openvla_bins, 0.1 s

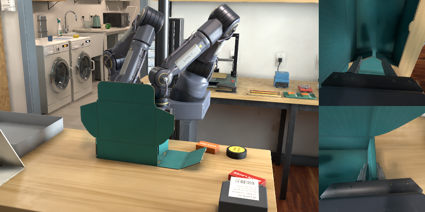R -215 157 1353, -30 94 -16, -95 -27 18, 22. L -3 115 1287, -2 97 25, 27 -23 94, 59. Base. Camera 549, 1 -96 -28

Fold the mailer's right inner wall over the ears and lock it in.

128 128 128 128 128 128 49 128 128 128 128 128 128 138 128 128 128
